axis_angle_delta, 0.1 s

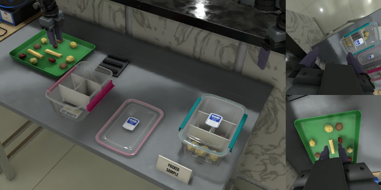R -182 -147 909, 0 0 -100, 66 -75 0, 32. L 446 457 1100, 0 0 -100, 0 -100 0, 94. Base. Camera 1132 -232 1778, -68 25 -69, 34 94 1

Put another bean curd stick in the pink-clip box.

right position: -3.9 -1.6 -2.1; rotation: 0.20 0.85 -0.48 0.1
left position: 0.0 0.0 0.0
base: 0.0 0.0 0.0
